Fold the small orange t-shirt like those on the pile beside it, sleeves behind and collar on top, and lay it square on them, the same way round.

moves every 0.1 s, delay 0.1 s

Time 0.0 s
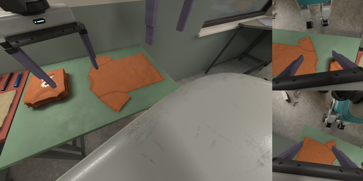C553 R525534326500600500422500438128e595486306 L452558308500600500422500437128e414506245 E461552

hold
B500500496
B500500486
B500500472
R501500500 B500500459
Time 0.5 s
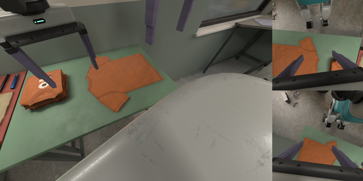C553 R525534326500600500422500438128e594486307 L452558308500600500422500437128e414506243 E461552

L501500501 B500500448
R501500500 B500500439
L501500500 B500500433
R501500500 B500500429
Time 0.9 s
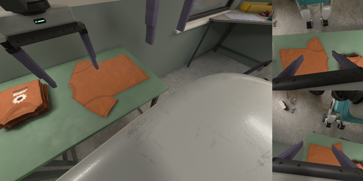C553 R526534326500600500422500438128e593487308 L452558308500600500422500437128e414506242 E461552

B500500428
B500500430
B500500434
B500500441
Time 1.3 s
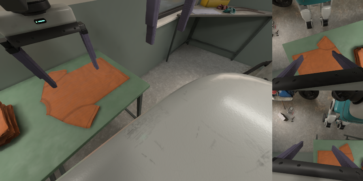C553 R526534326500600500422500438128e593487308 L452558308500600500422500437128e414506242 E461552

B500500451
B500500463
R499500500 B500500475
L499500500
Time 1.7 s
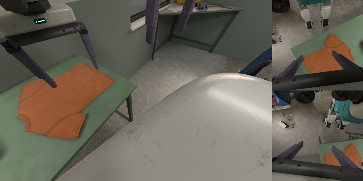C553 R526534326500600500422500438128e594487307 L452558308500600500422500437128e414506244 E461552

R499500500 L499500499 B507500506
B522500522
R497501502 L497501501 B537501537
B545502546
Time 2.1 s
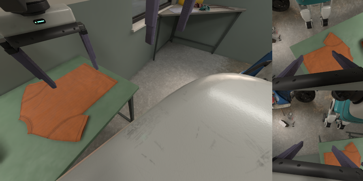C553 R525533326499600500422500437128e597487304 L452558308499600500422500437128e415506245 E461552

B545502545
R500499498 B537501537
B522501522
hold
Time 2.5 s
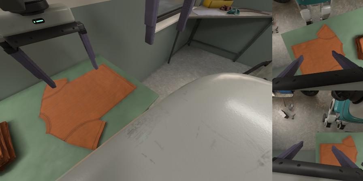C553 R525534326500600500422500438128e597486304 L452558308500600500422500437128e416506244 E461552

R503499498 L503499498
hold
hold
hold
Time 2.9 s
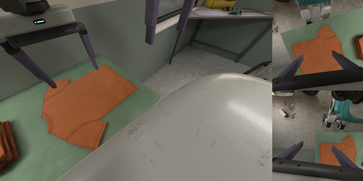C553 R525534326500600500422500438128e595486306 L452558308500600500422500437128e414506245 E461552

hold
L500499500
hold
hold
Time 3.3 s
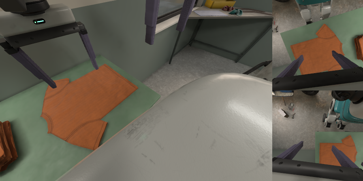C553 R525534326500600500422500438128e595486306 L452558308500600500422500437128e414506245 E461552

hold
E507500
E528500
E560499
E592499
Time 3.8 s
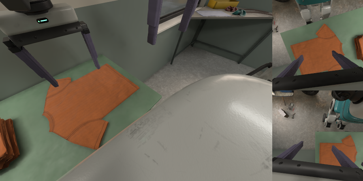C553 R529534325500600500420500440128e598486303 L455558310500600500420500440128e415506248 E463552

E614499
E620499
E608499
E580499
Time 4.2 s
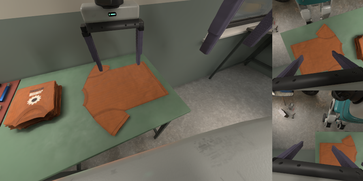C553 R567534304500600500402500481128e620487255 L494558322500600500402500480128e431506284 E489552

hold
hold
hold
hold
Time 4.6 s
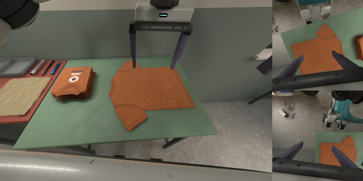C553 R585534284500600500400500508128e622487222 L519558321500600500400500508128e448506301 E505552

hold
hold
hold
L499502498500497500500
L498504496500493500495
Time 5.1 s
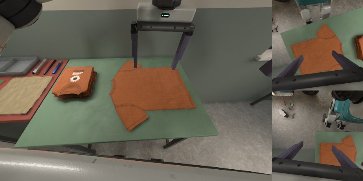C553 R585534284500600500400500509128e622487222 L519558321500600500400500508128e449506301 E505552

L498505496500491500500
L498505496500491500492
L497505495500490500500
L497505494500489500500
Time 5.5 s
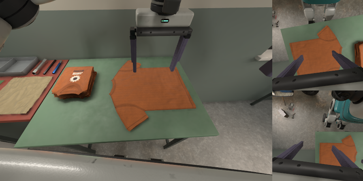C553 R585534284500600500400500509128e622487222 L518561319500600500400500494124e447506302 E505552

L497506493500489500497
L497507493500488500493
L496507493499487500500
L496507493499487500496
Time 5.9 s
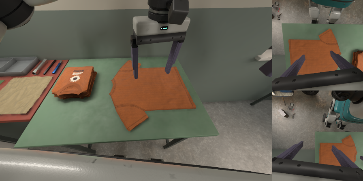C553 R585534284500600500400500509128e622487222 L517564316500600501403500476113e444506302 E505552

L496508493500486500500
L496508492500485500495
L496508492500485500500
L496509492500484500495
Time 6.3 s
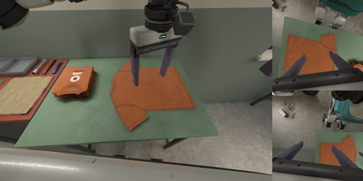C553 R585534284500600500400500509128e622487222 L515567313500600500411500455104e442506302 E505552

L496509491500484500500
L496509491500484500495
L495509491500483500500e494496498
L495509491499483500495
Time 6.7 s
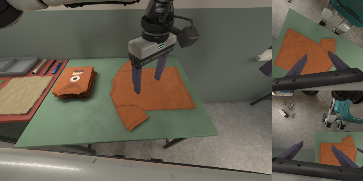C553 R585534284500600500400500509128e622487222 L513571309500600500425500434094e439506302 E505552

L495509491499483500500
L495510491500482500495
L495509491500482500500
L496509490500482500495
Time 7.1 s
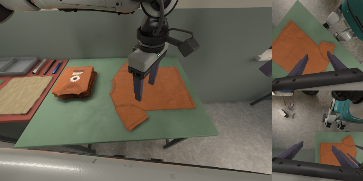C553 R585534284500600500400500509128e622487222 L511575305500600500446500416084e437505301 E505552

L496510490500482500500
L495510491500483500496
L495509491500483500500
L495509491500483500495
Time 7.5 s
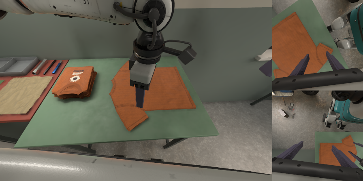C553 R585534284500600500400500509128e622487222 L509580301500600500471500404075e435505301 E505552

L496509491500483500500e497495498
L496509491499483500495e497496498
L496509491499483500500e497497498
L496509492500484500496
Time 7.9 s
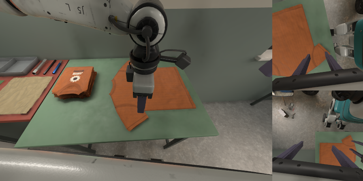C553 R585534284500600500400500509128e622487222 L507584297500600500497500400065e434503300 E505552

L496508492500485500500
L496508492500485500496
L496508493500486500500
L496508493500487500497
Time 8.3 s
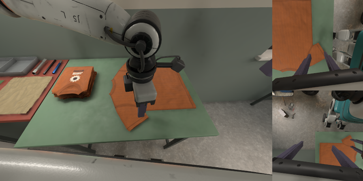C553 R585534284500600500400500509128e622487222 L505588293500600500521500402057e433502299 E505552

L496507493500487500500
L496506493500487500497
L497506494500488500500
L497506494500489500497
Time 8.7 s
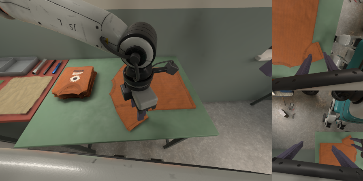C553 R585534284500600500400500509128e622487222 L504591290500600500540500408051e432501299 E505552

L498506495500490500500
L498505495500491500500
L498504495500492500500
L498504496500493500500
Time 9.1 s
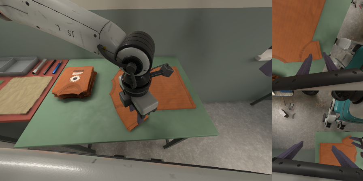C553 R585534284500600500400500509128e622487222 L503593288500600500553500415048e433500298 E505552

L499503498500496500500
L499501499500498500497
L500500500500500500497
L500500500
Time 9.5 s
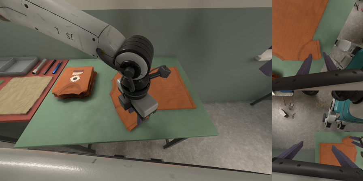C553 R585534284500600500400500509128e622487222 L502594287500600500558500419048e433500298 E505552

hold
hold
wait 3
R502500500500501500500
R505501500501504501500
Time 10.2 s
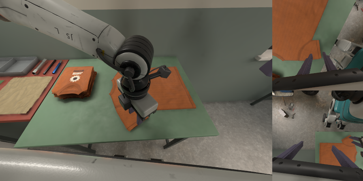C553 R585534284500600500400500509128e622487222 L502594287500600500558500418045e433500298 E505552

R508502500501506501500
R511503499501508502500e504505491
R514504499502511503500e505507488
R516505498502513503500e508511487
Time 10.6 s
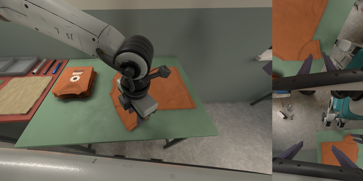C553 R589535284498600501401498517128e624489219 L502594287500600500558500418045e433500298 E505552

R518507498502515503500e509513487
R519510498501517504500e509515486
R520512498501518506500e510519486 L500500500
R519515499501518506500e511522487
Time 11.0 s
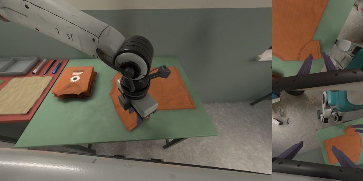C553 R596538283493600505408491539128e628495213 L502594287500600500558500418045e433500298 E505552

R518518499500519507500e511524488
R515521500500519508500e511526490
R512523501499519508500
R509526502498518508500
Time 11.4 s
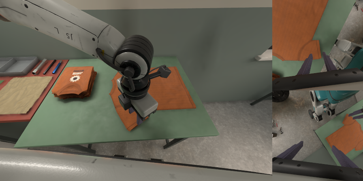C553 R604546283483598510425481564128e633506208 L502594287500600500558500418045e433500298 E505552

R504528505497517509500e509530500
R499529507496516509500e508529505
R494530509495515508500e508531510
R489530511494513507500e508532515
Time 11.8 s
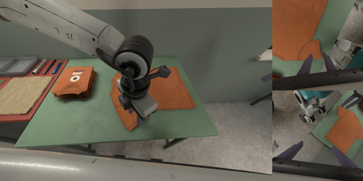C553 R606558285472595511448475582128e637520208 L502594287500600500558500418045e433500298 E505552

R484529513494511507500e506529519
R480527515494510506500
R477526515493509504500
R474523515493507502500e501519529 Le500499500
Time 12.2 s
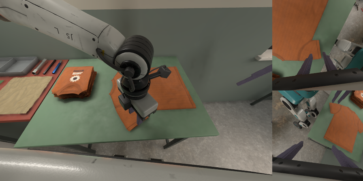C553 R599571291464593508467479592128e640532215 L502594287500600500558500418045e433500298 E505552

R472520515494506500500e500512530
R470518516494506498500e498507533
R473518514494505497500e496504533
R476515512495504495500e496499530
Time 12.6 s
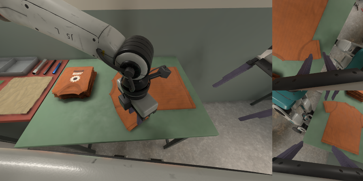C553 R587581297464593502476488597128e639539229 L502594287500600500558500418045e433500298 E505552

R478512511496504494500e494496530
R481510510497504493500e494492527
R485509508498504492500e493490525
R488508507499504491500e492489522 Le500499500
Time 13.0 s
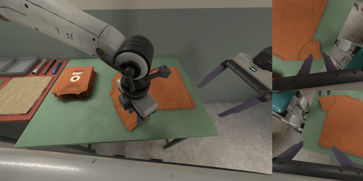C553 R577586302472596498482497598128e637537243 L502594287500600500558500418045e433500298 E505552

R491507507499503491500e492488520
R494505506500503492500e492486517
R496504506501504492500e492486515
R498503505501503492500e493488513
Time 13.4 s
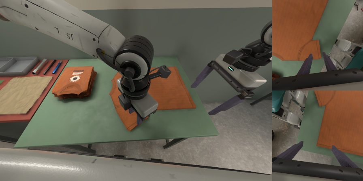C553 R573589305486599497487501599128e633532252 L502594287500600500558500418045e433500298 E505552

R500502504501503493500e494487509
R501501503501503495500e495488506
R501501503501502496500
R501501502501501497500
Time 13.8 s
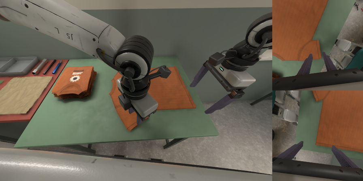C553 R573590307496600499493501600128e630526256 L502594287500600500558500418045e433500298 E505552

R500501501500500498500
R500500500500500499500
hold
hold
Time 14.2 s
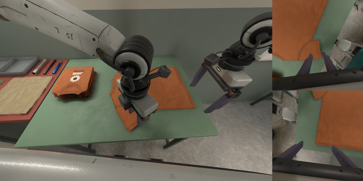C553 R573590308500600500494500600128e629526258 L502594287500600500558500418045e433500298 E505552

R500504500500500500472 L500503500
R500508501500500500460 L500506500
R501511501500500500460 L501509500
R501512500500500500460e500501500 L501510501
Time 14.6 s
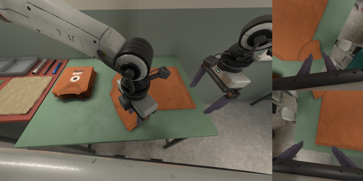C553 R573592308500600500494500600123e629526258 L502595287500600500558500418045e433501298 E505552

R501514500500500500460e500501500 L501511501
R501515501500500500460 L501512501
R501516501 L501514501
R501516501 L501514501
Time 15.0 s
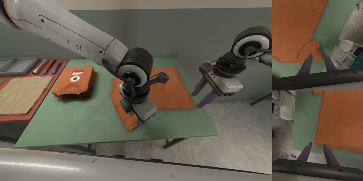C553 R574598308500600500494500600042e629528258 L503600287500600500558500418045e435503300 E505552

R501516500 L500513501
R501516500 L500512501
R501514500 L501511500
R501513500 L501511500
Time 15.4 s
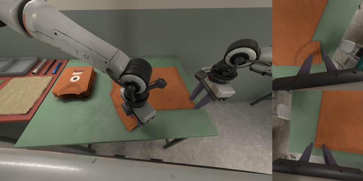C553 R574606308500600500494500600042e629530259 L503606288500600500558500418045e437506301 E505552

R500511501 L501509501e504502501
R500509501 L501507501e503501501
R501506500 L500505500e502501501
R501506499 L500505500
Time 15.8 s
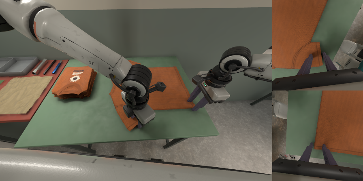C553 R574610309500600500494500600042e629532259 L503610288500600500558500418045e439507302 E505552

R501507499 L500506500
R501508499 L500507500
hold
hold
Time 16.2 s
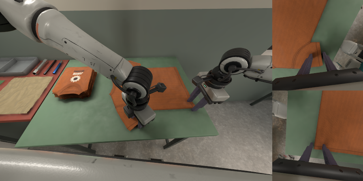C553 R574611309500600501494499600042e630532259 L504611288500600502558501418045e440507303 E505552

L500507500
R501506499 L500506500
R501504499 L500504500
R501503499498500500495 L500502500498500499494
hold
